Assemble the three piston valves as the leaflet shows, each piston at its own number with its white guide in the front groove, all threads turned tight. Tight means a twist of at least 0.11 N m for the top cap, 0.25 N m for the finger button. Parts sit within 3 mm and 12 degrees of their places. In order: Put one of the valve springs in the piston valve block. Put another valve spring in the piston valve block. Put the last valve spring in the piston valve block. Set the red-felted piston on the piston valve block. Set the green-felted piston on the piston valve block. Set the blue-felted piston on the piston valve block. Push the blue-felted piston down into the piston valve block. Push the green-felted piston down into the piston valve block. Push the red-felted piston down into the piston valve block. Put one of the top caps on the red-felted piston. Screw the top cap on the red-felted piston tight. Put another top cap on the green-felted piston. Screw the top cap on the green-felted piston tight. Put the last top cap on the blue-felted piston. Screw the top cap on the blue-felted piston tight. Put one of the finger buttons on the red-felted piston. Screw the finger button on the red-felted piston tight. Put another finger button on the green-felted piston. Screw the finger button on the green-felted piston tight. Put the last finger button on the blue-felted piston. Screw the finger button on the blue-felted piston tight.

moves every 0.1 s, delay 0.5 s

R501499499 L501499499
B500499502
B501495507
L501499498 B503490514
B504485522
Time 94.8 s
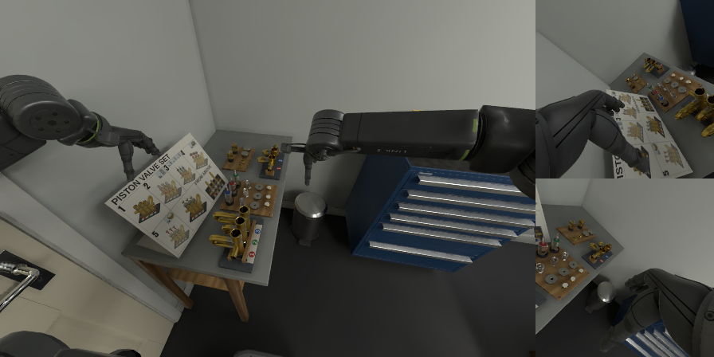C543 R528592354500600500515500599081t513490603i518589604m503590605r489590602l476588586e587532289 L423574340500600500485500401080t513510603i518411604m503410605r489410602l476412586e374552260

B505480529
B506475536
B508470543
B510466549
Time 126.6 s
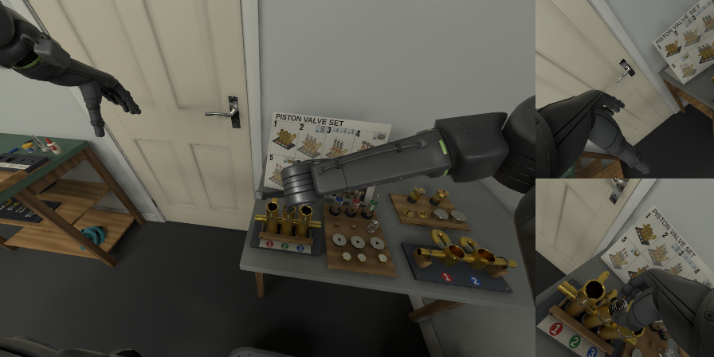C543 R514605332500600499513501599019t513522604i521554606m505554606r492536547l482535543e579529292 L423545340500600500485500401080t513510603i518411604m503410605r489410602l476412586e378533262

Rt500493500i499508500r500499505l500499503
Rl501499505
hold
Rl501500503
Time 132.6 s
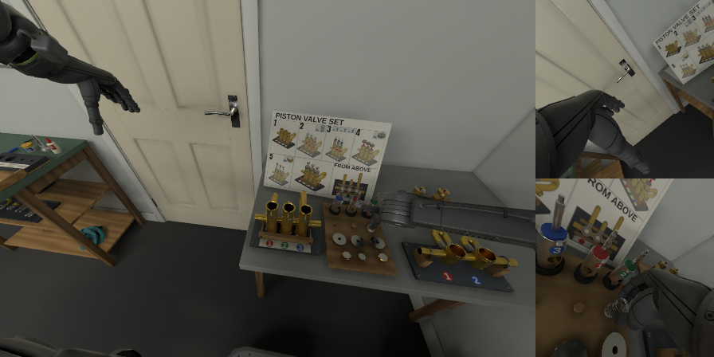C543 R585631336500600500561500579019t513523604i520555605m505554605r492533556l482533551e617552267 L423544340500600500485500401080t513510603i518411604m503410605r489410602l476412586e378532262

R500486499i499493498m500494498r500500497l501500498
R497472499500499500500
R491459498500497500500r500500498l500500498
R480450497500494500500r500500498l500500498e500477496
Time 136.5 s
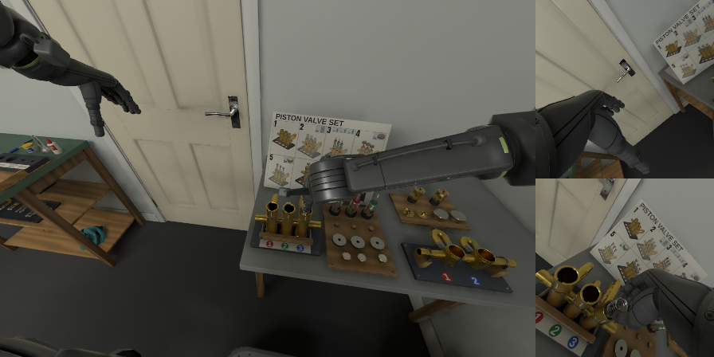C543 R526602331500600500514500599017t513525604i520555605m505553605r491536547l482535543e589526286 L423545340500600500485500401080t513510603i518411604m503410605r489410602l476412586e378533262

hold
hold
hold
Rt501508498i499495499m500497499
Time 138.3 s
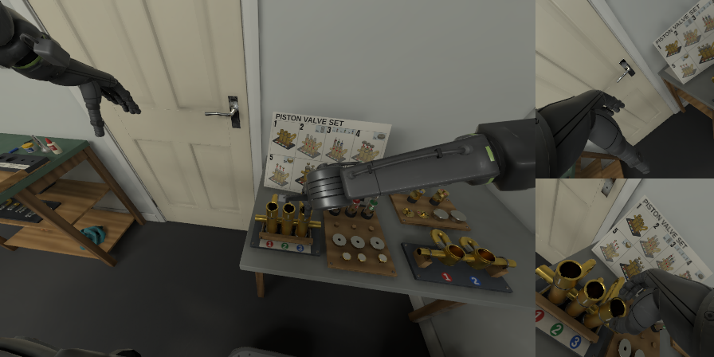C543 R526605331500600500514500599042t512512605i521567606m505567605r491534551l482533545e589528287 L423545340500600500485500401080t513510603i518411604m503410605r489410602l476412586e378533262

R501493499
R501486499r500500501
R501479499
R500475499r500499501e501485492
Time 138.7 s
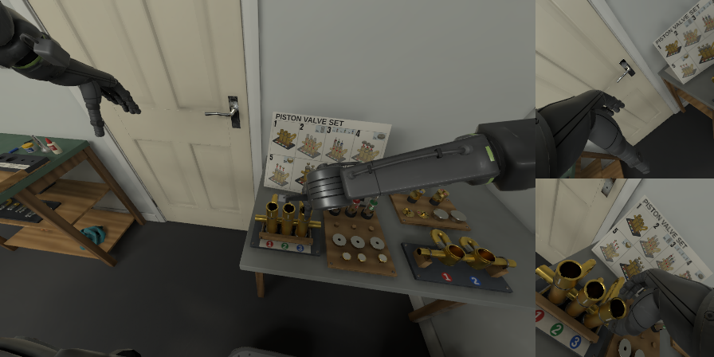C543 R526605331500600500514500599044t512511605i520567606m505567605r491535554l482532549e589528287 L423545340500600500485500401080t513510603i518411604m503410605r489410602l476412586e378533262

R501478499
R501483499
hold
R501495499
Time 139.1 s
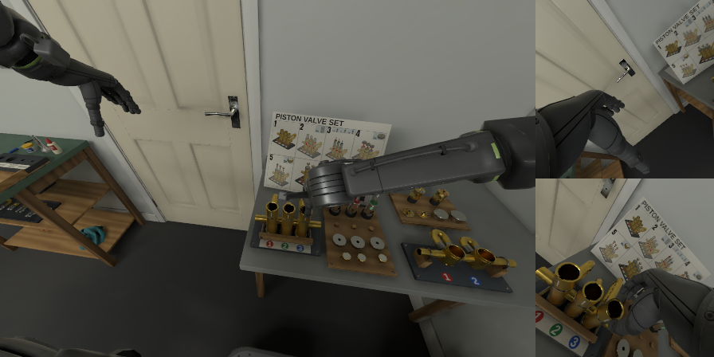C543 R526602331500600500514500599044t512511605i520568606m505567605r491535555l482532550e589527286 L423545340500600500485500401080t513510603i518411604m503410605r489410602l476412586e378533262

hold
hold
hold
hold
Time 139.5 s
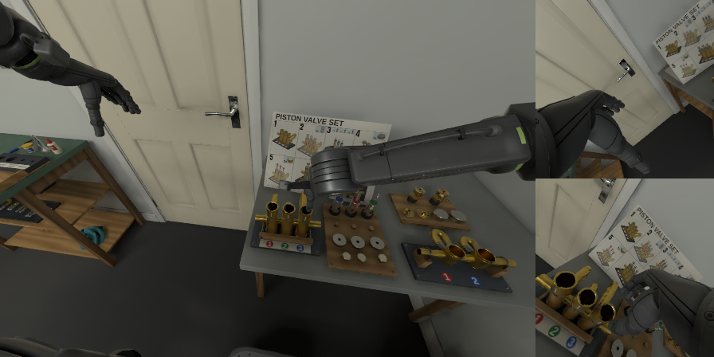C543 R526595331500600500514500599044t512511605i520568606m505567605r491534555l482532550e590523284 L423545340500600500485500401080t513510603i518411604m503410605r489410602l476412586e378533262

hold
hold
R501500498
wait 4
Rt500498500i500503500m500496499
Rt500491501i498510501m499485491
Rt500484500i495517500m499474476
Rt500482499i494517498m500474464
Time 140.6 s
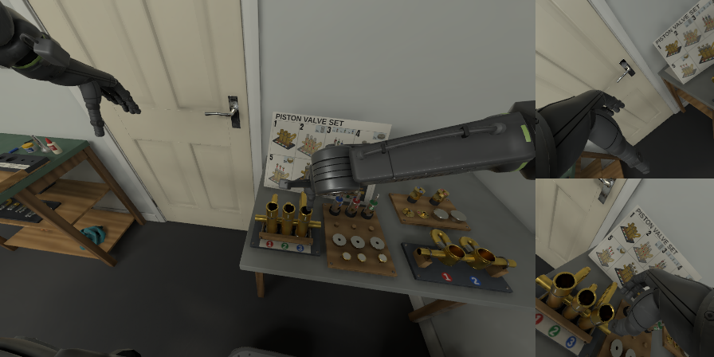C543 R526595330500600500514500599044t512511605i520568606m505567605r491534555l482532550e590523283 L423545340500600500485500401080t513510603i518411604m503410605r489410602l476412586e378533262

Rt500487498i495511497m500486470
Ri498505498m501495482
Ri499502499m501498494
Rm501499496
R501498499t500503501i499497501
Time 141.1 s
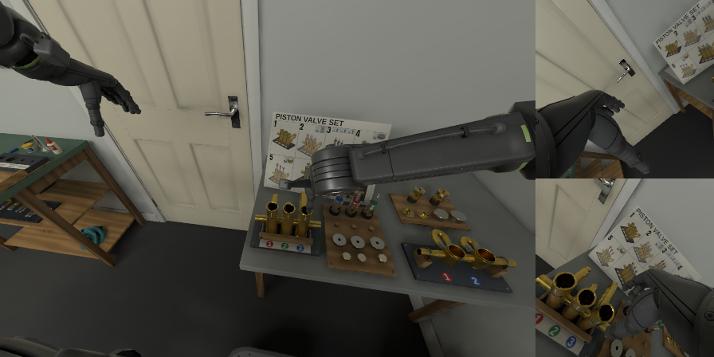C543 R526595330500600500514500599054t512496605i516584606m504542582r491534555l482532550e590523283 L423545340500600500485500401080t513510603i518411604m503410605r489410602l476412586e378533262

R501494499t500508501i499492500
R502489499500498500500t500511501i499488500
R507488502500492500500t500512500i500490499
R515492505500485500500t500511500i500490500
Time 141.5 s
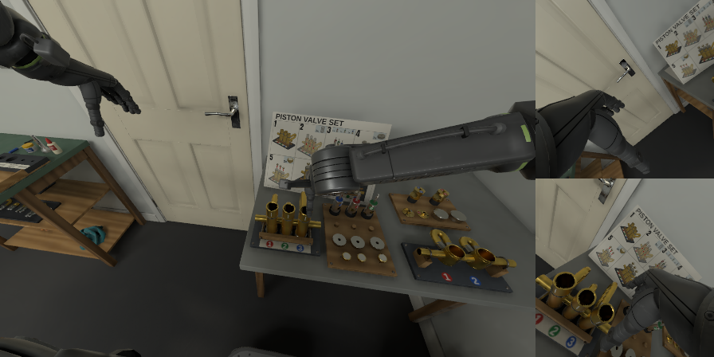C543 R526595330500600500514500599059t512490603i513586605m505536564r491534555l482532550e590523283 L423545340500600500485500401080t513510603i518411604m503410605r489410602l476412586e378533262

R526498510500480500500t500511500i500494500
R536504514501478500500t500506500i500495500e535513478
R544508518501478500500t500504500i500497500
R548511520500478500500t500503500
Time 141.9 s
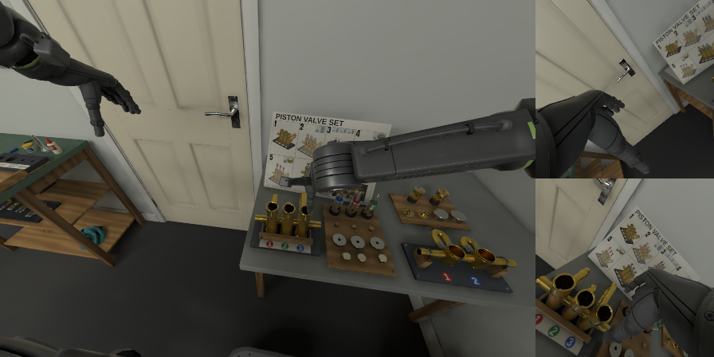C543 R527593331500600500511500599042t512501605i512574605m506536562r491534555l482532550e591522282 L423545340500600500485500401080t513510603i518411604m503410605r489410602l476412586e378533262

R551514522500477500500i501495500
R552516522500477500500t500501500i501500500
R552518522501477500500i500501500
R551520521501478500500
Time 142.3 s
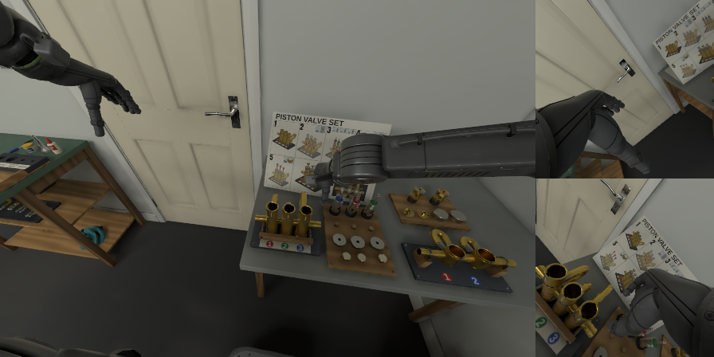C543 R536593335500600500487500599029t512510605i512567605m506536562r491534555l482532550e602526275 L423545340500600500485500401080t513510603i518411604m503410605r489410602l476412586e378533262

R549522521501477500500
R546523520501477500500
R539525516501477500500
R531526512501477500500
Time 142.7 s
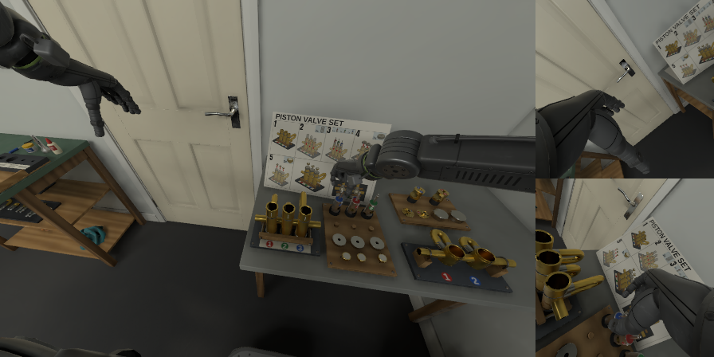C543 R553598343500600499462501592026t512512605i513566605m506536562r491534555l482532550e611533268 L423545340500600500485500401080t513510603i518411604m503410605r489410602l476412586e378533262

R520526507501477500500
R510525503501478500500
R503520500501484500500
R500515499e495509507
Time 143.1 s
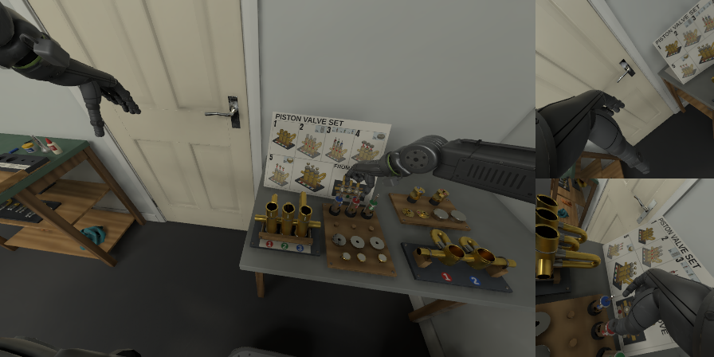C543 R569606350500600499439500579027t512512605i513567605m506536562r491534555l482532550e615544268 L423545340500600500485500401080t513510603i518411604m503410605r489410602l476412586e378533262

R500508499
R500504499
hold
hold
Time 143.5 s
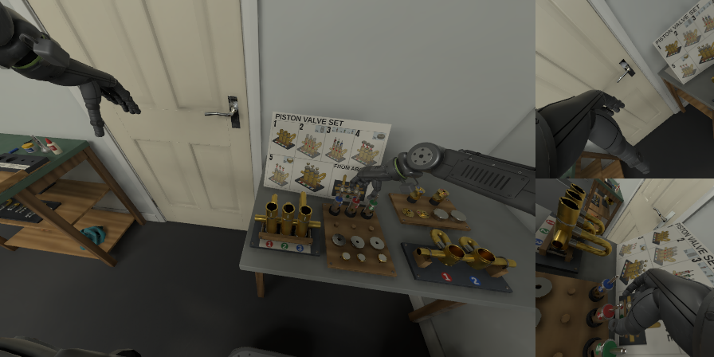C543 R574615352499600500422500562027t512512605i513567605m506536562r491534555l482532550e614554270 L423545340500600500485500401080t513510603i518411604m503410605r489410602l476412586e378533262

hold
hold
hold
hold
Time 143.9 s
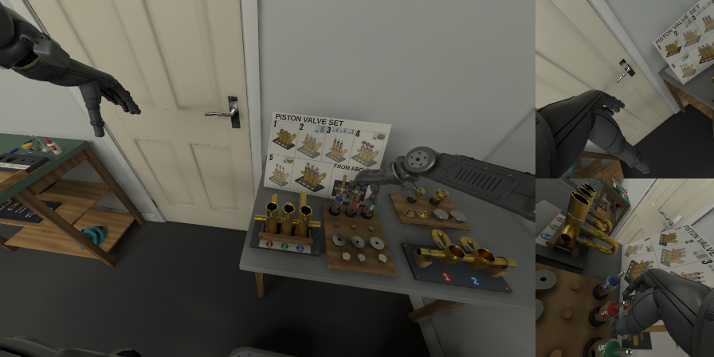C543 R574617352499600500420500560027t512512605i513567605m506536562r491534555l482532550e613554271 L423545340500600500485500401080t513510603i518411604m503410605r489410602l476412586e378533262

R500499499
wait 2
R500503500t500501500i500499500
R501508500500499500500t501506499i501494499m500500499r500500499
R501513500500498500500t500502500i500498500m499500500r501500500
R500514499t500503500i500497500r501500500
R499514498500498499500t500507499i500494499m500500499r500500499l501501499
R498511497t500500501i499500500m500500501r499500500l501500500
R498508495t500498500i500502500m500500501l500500501
R498505495500499500500r500500501l500500501
